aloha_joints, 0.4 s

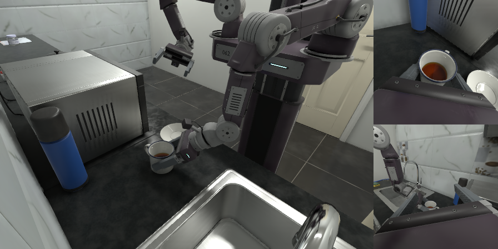R joints 70 68 139 80 80 -46, 343 -223 1087, 83 56 -7, 55 -77 32, 110. L joints -17 89 84 139 49 6, 519 -88 841, 47 -66 -59, -81 -59 0, 81. Torso joints 802. Camera 821 336 1329, -59 -58 -56, -71 70 1
[-0.297, 1.551, 1.468, 2.429, 0.849, 0.101, 0.73, 1.216, 1.186, 2.434, 1.390, 1.399, -0.800, 1.00, 0.802]

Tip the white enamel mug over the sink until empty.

[-0.294, 1.542, 1.484, 2.432, 0.853, 0.093, 0.64, 1.217, 1.186, 2.434, 1.388, 1.398, -0.801, 1.00, 0.802]
